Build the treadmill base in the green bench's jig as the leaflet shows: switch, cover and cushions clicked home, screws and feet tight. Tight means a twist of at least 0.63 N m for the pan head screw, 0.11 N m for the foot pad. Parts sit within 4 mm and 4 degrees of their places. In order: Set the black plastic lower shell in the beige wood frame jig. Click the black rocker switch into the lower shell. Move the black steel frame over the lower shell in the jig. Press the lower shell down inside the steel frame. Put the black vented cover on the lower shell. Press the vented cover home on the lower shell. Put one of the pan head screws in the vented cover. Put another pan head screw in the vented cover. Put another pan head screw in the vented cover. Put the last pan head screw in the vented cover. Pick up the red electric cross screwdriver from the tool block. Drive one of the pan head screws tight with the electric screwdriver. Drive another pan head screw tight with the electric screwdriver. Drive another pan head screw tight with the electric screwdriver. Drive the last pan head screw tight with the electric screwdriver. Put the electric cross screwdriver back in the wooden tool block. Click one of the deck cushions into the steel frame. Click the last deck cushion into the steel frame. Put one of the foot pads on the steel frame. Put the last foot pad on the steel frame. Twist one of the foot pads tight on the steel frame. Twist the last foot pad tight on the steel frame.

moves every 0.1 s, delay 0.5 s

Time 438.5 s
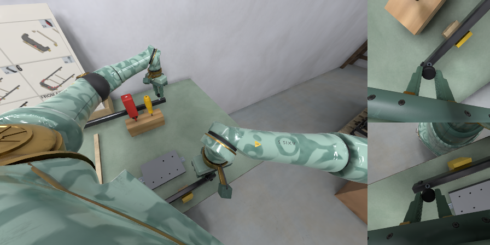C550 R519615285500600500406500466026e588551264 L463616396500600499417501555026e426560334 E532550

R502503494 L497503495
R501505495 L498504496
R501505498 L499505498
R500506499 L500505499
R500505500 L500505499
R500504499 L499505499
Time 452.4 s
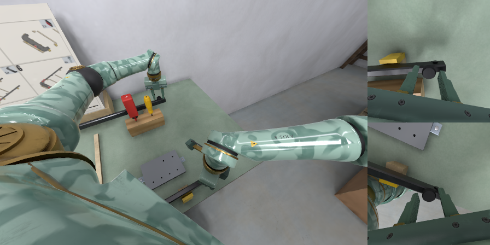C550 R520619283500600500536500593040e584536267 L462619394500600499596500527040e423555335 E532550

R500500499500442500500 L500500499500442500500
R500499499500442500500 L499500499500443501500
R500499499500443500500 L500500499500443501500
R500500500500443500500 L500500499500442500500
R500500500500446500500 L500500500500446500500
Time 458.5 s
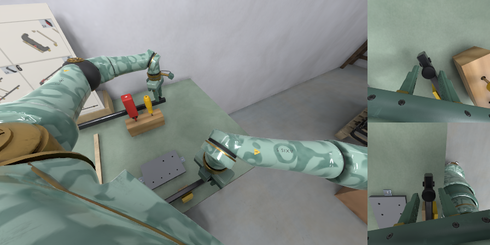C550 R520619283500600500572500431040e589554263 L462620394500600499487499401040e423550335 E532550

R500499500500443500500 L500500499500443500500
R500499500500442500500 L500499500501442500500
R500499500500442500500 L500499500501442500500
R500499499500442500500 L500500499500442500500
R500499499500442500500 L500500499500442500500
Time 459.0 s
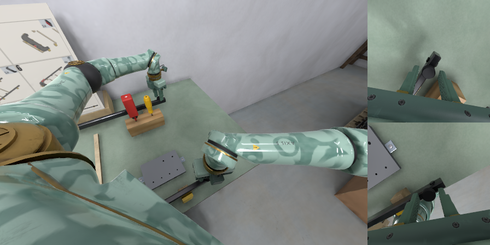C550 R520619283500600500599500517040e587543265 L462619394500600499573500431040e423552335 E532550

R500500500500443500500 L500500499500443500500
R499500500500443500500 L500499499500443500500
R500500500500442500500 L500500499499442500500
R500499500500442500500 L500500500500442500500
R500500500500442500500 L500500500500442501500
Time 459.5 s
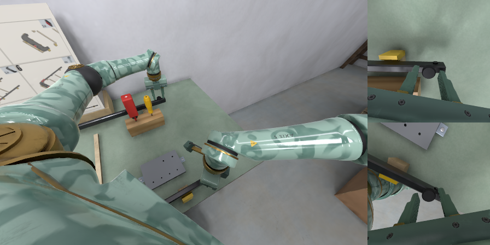C550 R520619283500600500525499597040e584534267 L462619394500600500593500538040e423554335 E532550

R499500499500442500500 L500500499500442501500
R500500499500442500500 L500500499500442500500
R500500500500443500500 L500500499500442500500e502510498
R500500500500446500500 L500500500500446500500
R500500499500465500500 L500501499500466500500
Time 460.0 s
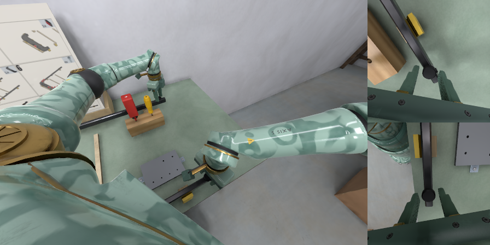C550 R520619283500600501430500571040e580527267 L462619394500600499515501599040e423557334 E532550

L500500499500487500500
hold
R500499500
R500499500500500500460 L500499500500500500460
hold
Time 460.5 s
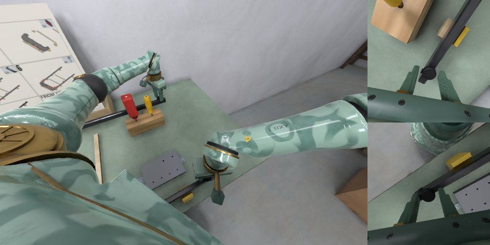C550 R520620283500600500403500477040e576522268 L462620394500600499423500564040e424561333 E532550

hold
hold
R499500500500504500500 L500499499500504500500
R499500500500523500500 L500499499500523500500
R499500500500544500500 L500499499500544500500
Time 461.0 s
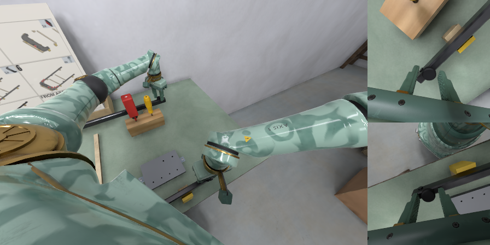C550 R520620283500600500406500466035e576521268 L462620394500600499416500555040e424562333 E532550

R499500500500556500500 L500499499500556500500
R499500500500558500500 L500499499500558500500
R499500499500558500500 L500499499500558499500
R499500499500559500500 L500499499500558499500
R499500499500558500500 L501499499500558500500
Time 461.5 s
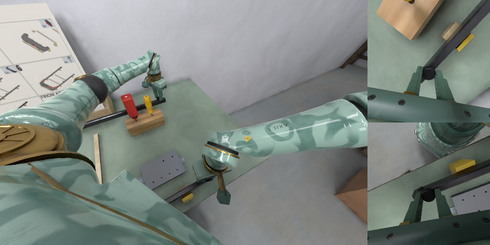C550 R520620283500600500403500478026e576522268 L462620394500600499424500565026e424561333 E532550

R499500500499558500500e509517499 L501499499500558500500
R499500500499558501500 L500499499500558500500
R499500500500559501500 L500499498500558500500
R499500500500559500500 L500499498500558500500
R499500500500559500500 L500499498500558500500
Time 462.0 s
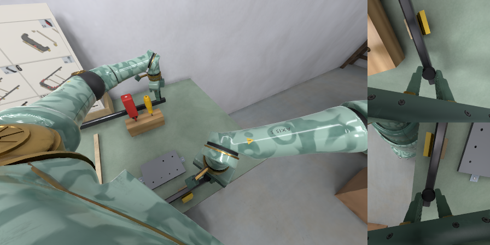C550 R520620283500600501430500571026e580526267 L462620394500600500515500599026e423558334 E532550

R499500500500559500500 L500499498500558500500
R499500500500558500500 L500499498500558500500
R499500500500558501500 L500498498499558500500
R499500500500559501500 L500498498499558500500
R500500500500559500500 L500498498500558500500
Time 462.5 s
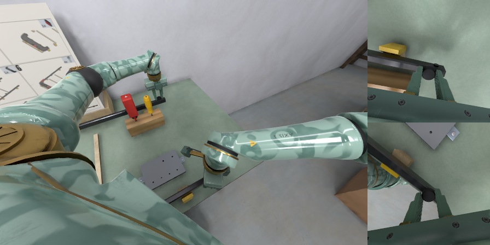C550 R520619283500600500515500599026e584534267 L462620394500600500588500547026e423555334 E532550

R500500500500558500500 L499498498500558500500
R500500500500558500500 L499498499500558500500
R500500500500558500500 L499498499500558500500
R500500500500558500500 L499498499500558500500
R500500499500558500500 L499498499500558500500
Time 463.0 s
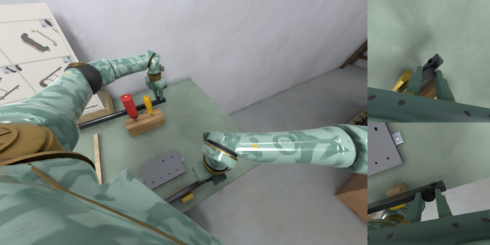C550 R520619283500600500596500527026e587543265 L462620394500600500579500439026e423552335 E532550

R500500499500558500500 L499498499500558500500
R500500499500558500500 L499498499500558500500
R500500499500558500500 L499498499500558500500
R500500499500554500500 L499498499500554500500
R500500499500535500500 L500498499500534500500
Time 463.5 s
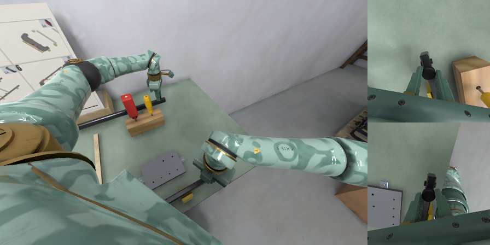C550 R520619283500600500572500431026e589553263 L462620394500600499487499401026e423550335 E532550

L500498500500514500500
hold
hold
R500500499500500500514 L500498500501499500514
hold
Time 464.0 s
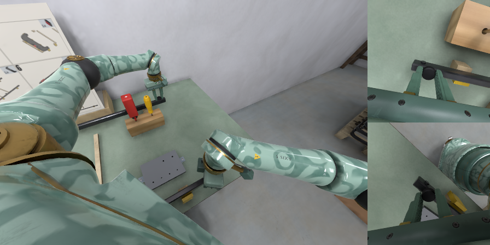C550 R520619283500600501478501402026e589564260 L462620394500600499409500459026e423549336 E532550

hold
R500499499
R500499499500496500500 L500499499500497500500
R500499500500477500500 L500499499500477500500
R500499500500456500500 L500499499500456500500
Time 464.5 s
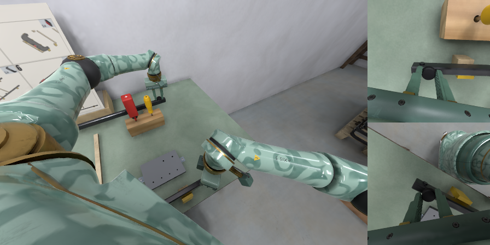C550 R520619283500600500466500406040e589565259 L462620394500600499404500471040e424548336 E532550

R500499500500444500500 L499500499500445500500
R500499499500442500500 L500499499500442500500
R500499499500442500500 L500499500500442500500
R500498499500442500500 L500499500500442500500
R500498500500443501500 L500499499500442500500
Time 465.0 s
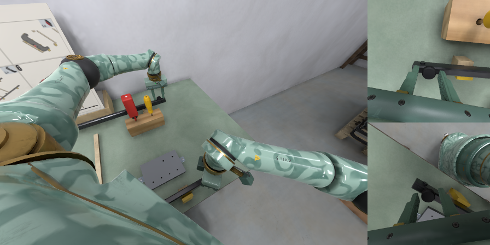C550 R520619283500600500479500402040e589564260 L462619394500600500409500459040e423548336 E532550

R499499500500443501500 L500499499501442500500
R499499500500442500500 L500499499501442500500
R500499499501442500500 L499499500500443500500
R500499500500442500500 L499499500500442500500
R500499500500443500500 L500499499500442500500
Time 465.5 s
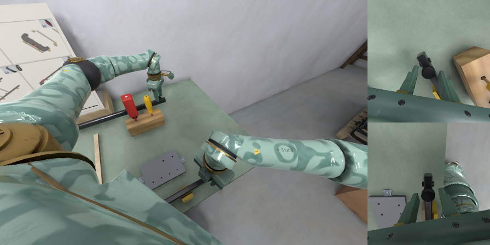C550 R520619283500600500572500431040e589552263 L462620394500600499487499401040e423550335 E532550

R500499500500443500500 L500499499500442500500
R500499499500442501500 L500499500500442500500
R500499499500442501500 L500500499500443500500
R500499500500442500500 L500500499500443500500
R500499500501443500500 L500499500500442501500
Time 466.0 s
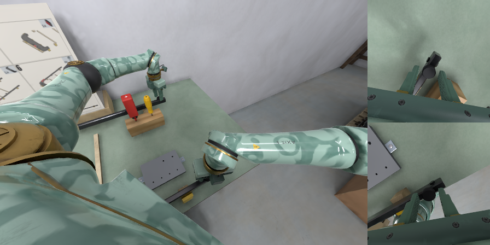C550 R520619283500600500596500527040e587542265 L462619394500600499579500439040e423552335 E532550

R500500500501443500500 L500500500500442501500
R500500499500442500500 L501500499500442500500
R500500500500442500500 L500500499500443500500
R500500500500443500500 L499500499500442500500
R500500499500443500500 L500500499500442500500
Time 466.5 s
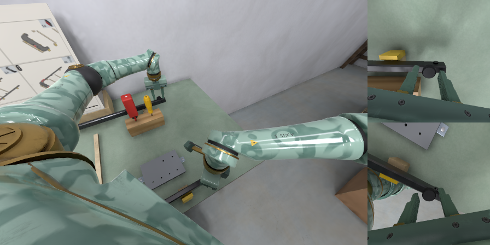C550 R520619283500600500525500597040e583533267 L462619394500600499593500537040e422554335 E532550

R500500499500442500500 L500500499500442501500
R500500500500442500500 L500500500500443500500
R499500500500442500500 L500500500500442500500
R499499500501446500500 L500500499500446500500
R500499499501465500500 L500500499500465500500
